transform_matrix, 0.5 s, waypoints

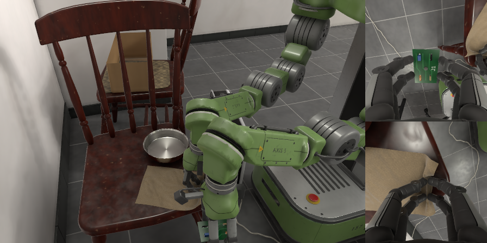R 576 115 449, 0 0 -100, -93 36 0, 0, tips 18 -4 146, 18 10 146, -18 9 146, -18 -6 146. L 600 298 523, 0 0 -100, -17 -99 0, 46, tips 18 30 147, 18 -32 146, -18 -31 146, -18 31 146. Camera 770 635 1100, -22 -77 -60, -96 28 -1
right matrix: -0.361 -0.932 0.003 0.576 -0.932 0.361 -0.003 0.115 0.002 -0.004 -1.000 0.449; gripper: 0.000; thumb: 0.018 -0.004 0.146; index: 0.018 0.010 0.146; middle: -0.018 0.009 0.146; ring: -0.018 -0.006 0.146
left matrix: 0.986 -0.168 -0.005 0.600 -0.168 -0.986 -0.001 0.298 -0.005 0.001 -1.000 0.523; gripper: 0.046; thumb: 0.018 0.030 0.147; index: 0.018 -0.032 0.146; middle: -0.018 -0.031 0.146; ring: -0.018 0.031 0.146

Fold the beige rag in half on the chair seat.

right matrix: -0.427 -0.904 0.003 0.613 -0.904 0.427 0.003 0.097 -0.004 -0.002 -1.000 0.503; thumb: 0.018 0.025 0.126; index: 0.018 -0.032 0.115; middle: -0.018 -0.033 0.115; ring: -0.018 0.035 0.114
left matrix: 0.986 -0.168 -0.005 0.600 -0.168 -0.986 -0.001 0.298 -0.005 0.002 -1.000 0.523; gripper: 0.031; thumb: 0.018 0.025 0.145; index: 0.018 -0.023 0.145; middle: -0.018 -0.023 0.145; ring: -0.018 0.023 0.145
